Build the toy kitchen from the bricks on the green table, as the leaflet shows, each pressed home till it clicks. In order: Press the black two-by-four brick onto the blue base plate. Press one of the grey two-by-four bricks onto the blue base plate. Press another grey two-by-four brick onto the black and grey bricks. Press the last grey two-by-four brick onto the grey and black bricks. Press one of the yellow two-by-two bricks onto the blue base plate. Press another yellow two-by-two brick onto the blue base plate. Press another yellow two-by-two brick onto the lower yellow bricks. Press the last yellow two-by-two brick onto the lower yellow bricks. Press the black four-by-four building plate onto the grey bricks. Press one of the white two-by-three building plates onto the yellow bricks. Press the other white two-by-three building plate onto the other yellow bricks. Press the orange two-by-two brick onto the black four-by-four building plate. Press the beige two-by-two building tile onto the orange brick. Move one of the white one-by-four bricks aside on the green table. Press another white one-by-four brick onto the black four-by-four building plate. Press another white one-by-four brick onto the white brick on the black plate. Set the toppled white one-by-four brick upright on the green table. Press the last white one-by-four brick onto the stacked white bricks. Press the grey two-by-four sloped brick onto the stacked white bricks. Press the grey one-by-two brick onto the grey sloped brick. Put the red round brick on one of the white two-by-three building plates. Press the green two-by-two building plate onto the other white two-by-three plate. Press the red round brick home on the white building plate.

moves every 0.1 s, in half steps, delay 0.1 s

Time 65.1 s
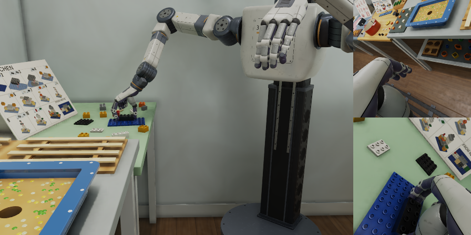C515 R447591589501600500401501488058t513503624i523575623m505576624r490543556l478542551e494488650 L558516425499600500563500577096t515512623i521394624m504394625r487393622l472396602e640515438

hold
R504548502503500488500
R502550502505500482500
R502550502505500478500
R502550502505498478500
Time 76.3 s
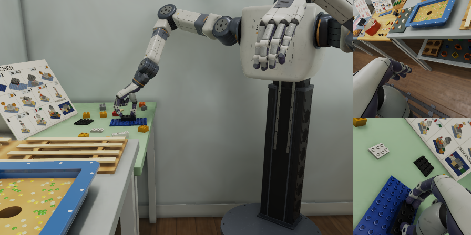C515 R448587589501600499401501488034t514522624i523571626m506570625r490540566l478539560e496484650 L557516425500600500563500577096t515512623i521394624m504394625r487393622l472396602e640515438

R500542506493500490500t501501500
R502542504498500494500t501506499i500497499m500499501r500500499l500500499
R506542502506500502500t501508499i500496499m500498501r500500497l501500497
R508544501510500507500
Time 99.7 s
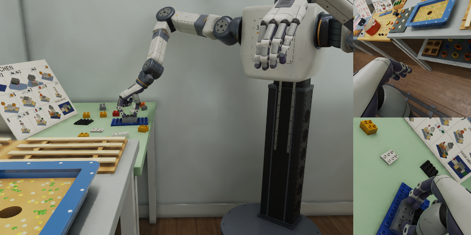C515 R453586582498600500401498489029t512524623i523570624m506566624r490540563l479539557e493487648 L558516425499600500563500577096t515512623i521394624m504394625r487393622l472396602e640515438

Rt503510499i500495500m500499500r500500497
Rt502504500m500501501r500500497l500500498
Rt501491502i501506503m500509503r500500502l500501503
R510538505t501487502i501509503m500512503l499501504
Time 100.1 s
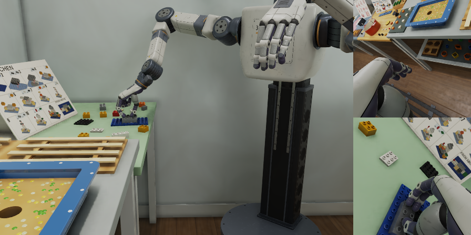C515 R451587582496600499401496489019t514531623i523566623m506564623r490540561l479539555e493488648 L557516425500600500563500577096t515512623i521394624m504394625r487393622l472396602e640515438

R508526504t501485502i501510503m500514503r500500503
R506512504t501487502i501511504m500515504r500500502l500500502
R504502504t502486502i501511504m501513504r500500502
R502494502t502487502i500511503
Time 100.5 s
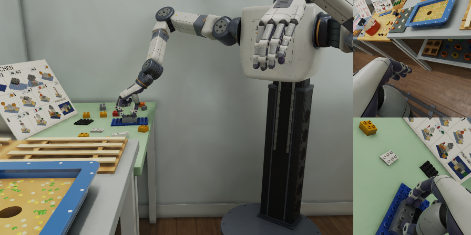C515 R452587583499600500401499488046t515517625i524577627m506579627r490540565l479540559e494486649 L556516425500600500563500577096t515512623i521394624m504394625r487393622l472396602e640515438

R500486500t501495500i500501500m500498500r500500501l500499500
R502482500t500503499i499496498m500493498
R502488500t499506499i500495498
Rt499505500i500497499m500496499
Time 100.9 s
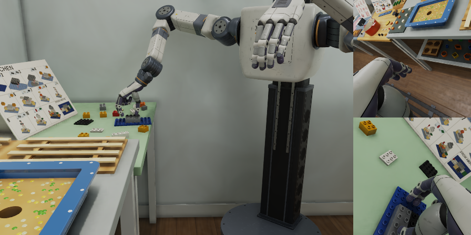C515 R453584583500600500401500488040t515518624i524574625m507574625r490540566l478539559e494484649 L556516425500600500563500577096t515512623i521394624m504394625r487393622l472396602e640515438

R498500500
Rt500502500
hold
R501492490500498500500t500488500i500512500m500512500
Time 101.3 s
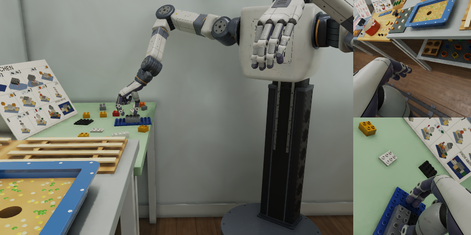C515 R452584583500600500401500488037t515521625i524573625m506573625r490540566l478539559e494484649 L556516425500600500563500577096t515512623i521394624m504394625r487393622l472396602e640515438

R500478474500492500500t500476500i500524500m500524500
R497470448500482500500t500478500m500522500
R495472418500472500500
R494482397500462498500
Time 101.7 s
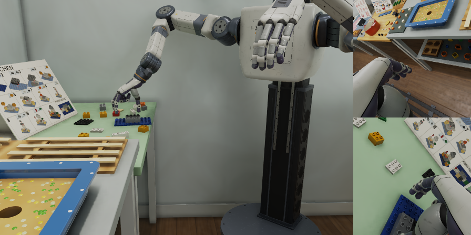C515 R452579573500600500403500478083t515498625i524596626m507596626r490540566l478539559e493487648 L556516425500600500563500577096t515512623i521394624m504394625r487393622l472396602e640515438

R493488387500456498500
R491492387500452500500
R493496385500448502500
R493500387500446502500
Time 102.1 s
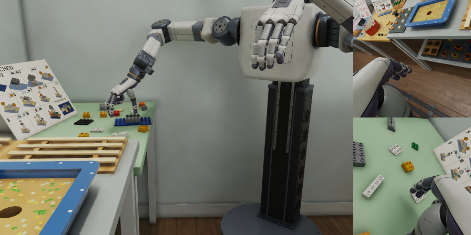C515 R451577548500600501417500444085t515497625i524597625m507597625r490540566l478539559e487505642 L556516425500600500563500577096t515512623i521394624m504394625r487393622l472396602e640515438

R493504387500446500500
R493508387498446500500
R495510385498448500500
R495516391500454502500
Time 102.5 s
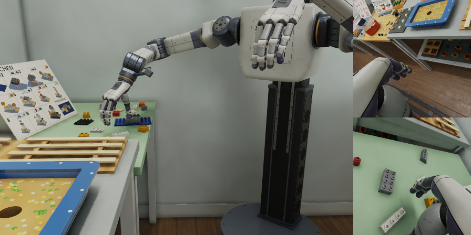C515 R450578525501600500443501418085t515497625i524597625m507597625r490540566l478539559e483523628 L556516425500600500563500577096t515512623i521394624m504394625r487393622l472396602e640515438

R495522395500460502500
R495530416500470502500e489540421
R498534444500482500500
R500530474500492500500
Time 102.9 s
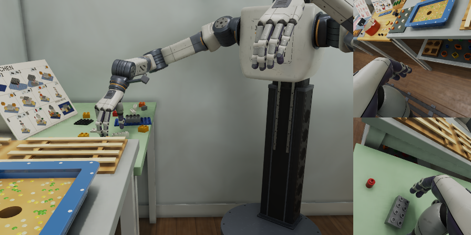C515 R449584510501600501459501409085t515497625i524597625m507597625r490540566l478539559e480533612 L556516425500600500563500577096t515512623i521394624m504394625r487393622l472396602e640515438

R501516492
R500504500498498502500
R500500500
hold
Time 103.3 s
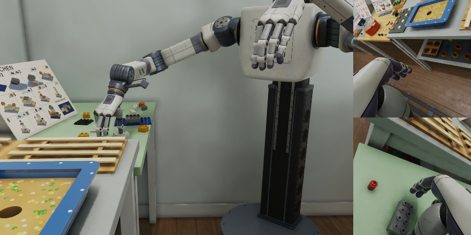C515 R449585510500600500460500408085t515497625i524597625m507597625r490540566l478539559e481534611 L556516425500600500563500577096t515512623i521394624m504394625r487393622l472396602e640515438

R500502500t500504500i500495500m500495500
R500510502
R500518504i500495500m500495500
R500524504t500503500i500495500m500495500
R500524500t500503500i500495500m500495500
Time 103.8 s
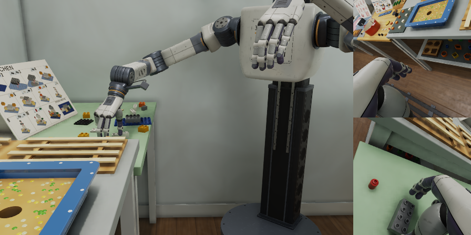C515 R449588510500600500460500408076t515501625i524591625m506592625r490540566l478539559e481535611 L556516425500600500563500577096t515512623i521394624m504394625r487393622l472396602e640515438

R500520500t500503500i500495500m500495500
R500514500t500503500i500495500m500495500
R500508500t500503500i500495500m500495500
Rt500503500i500495500m500495500
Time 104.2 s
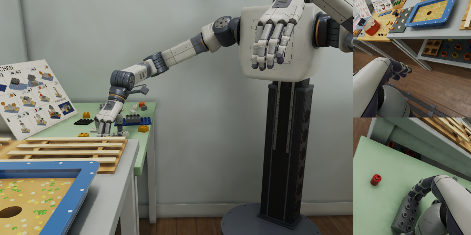C515 R449591510500600500460500408066t515504625i524585625m506585625r490540566l478539559e481536611 L556516425500600500563500577096t515512623i521394624m504394625r487393622l472396602e640515438

Rt500503500i500495500m500495500
Rt500499500i500495500m500495500
Rt500503500i500499500m500498500
Rt500513500i499496500m500496499r500501498l501501498
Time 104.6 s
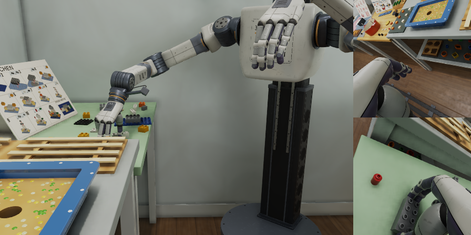C515 R449591510500600500460500408061t515504625i524580625m506580626r490540566l478539559e481536611 L556516425500600500563500577096t515512623i521394624m504394625r487393622l472396602e640515438

Rt501523498i499493499m500493498r500500497
Rt501523498i499491499m500491498l501501497
Rt501523497i499488498m500488497r500500497
R500488504500502500500i499487498m499487497r500500497l500500498
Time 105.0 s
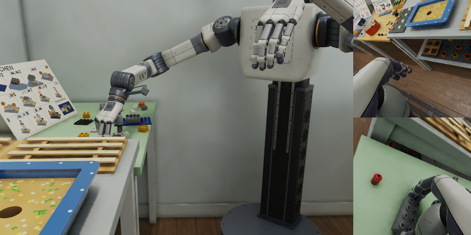C515 R449592510500600500460500408058t515508625i523581625m507581625r490540563l479540557e481536611 L556516425500600500563500577096t515512623i521394624m504394625r487393622l472396602e640515438

R499468512500506500500r500500497l500500498
R500452534500512500500r500500497l500500498
R502448566500522500500
R504456594500530500500t501524498m500489498r500501497l500501498
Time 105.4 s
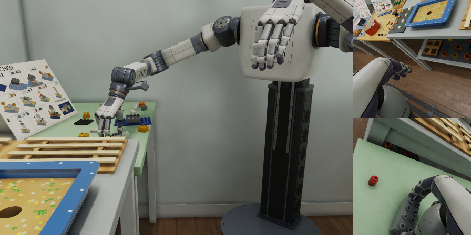C515 R449585515500600500455500411058t515507624i523580625m506580625r491540559l479540554e481531618 L556516425500600500563500577096t515512623i521394624m504394625r487393622l472396602e640515438

R503464606500538500500
R503476608500542498500
R503482608500544498500r499501499l500501498
R503486610500546498500
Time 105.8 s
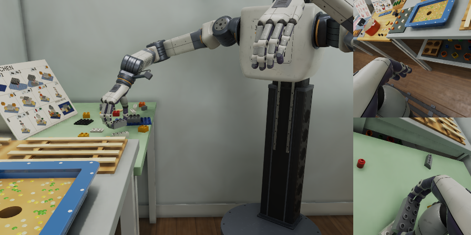C515 R449578536500600500433500426058t515507624i523580625m506580625r491541557l478541552e485516636 L556516425500600500563500577096t515512623i521394624m504394625r487393622l472396602e640515438

R505490613500548500500
R505494613500550500500r500502499
R505498613500548498500
R503500610500546498500
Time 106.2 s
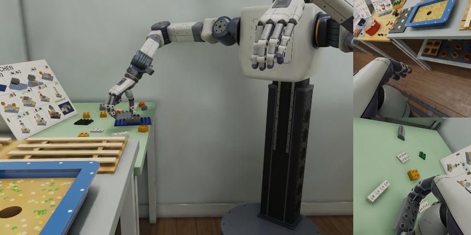C515 R450577561500600499410500455058t515507624i523580625m506580625r490543556l478542551e490493646 L556516425500600500563500577096t515512623i521394624m504394625r487393622l472396602e640515438

R503504610502544498500e533420522
R503508610500540500500
R503514606500534500500
R503522586500526500500
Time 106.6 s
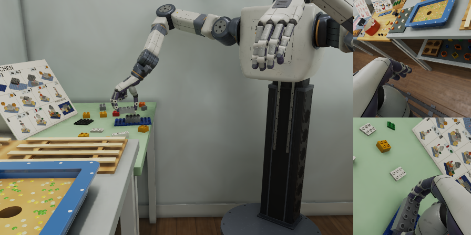C515 R451578580500600499402500479058t515507624i523580625m506580625r490543556l478542551e497479650 L556516425500600500563500577096t515512623i521394624m504394625r487393622l472396602e640515438

R502530556502516498500
R500528528502508500500
hold
R500504502500502500500
